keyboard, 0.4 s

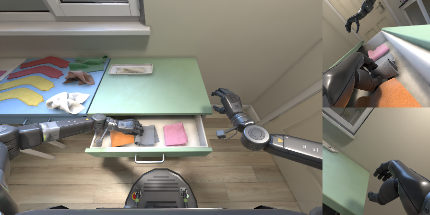R 259 430 343, -12 70 71, -12 -72 69, 45, tips 15 17 124, 21 77 125, 4 77 126, -13 77 121, -27 79 109. L -134 633 256, 48 88 0, -88 48 0, 8, tips 15 -40 123, 21 -63 126, 4 -62 125, -13 -57 122, -27 -58 109. Base. Head 0 48. Camera 1290, 0 82 58, 100 0 0

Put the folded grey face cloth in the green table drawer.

L> a5 r7 j2 z21 thumb -2 24 5 index 1 -14 3 middle 0 -9 2 ring 0 -9 0 little 0 -8 0
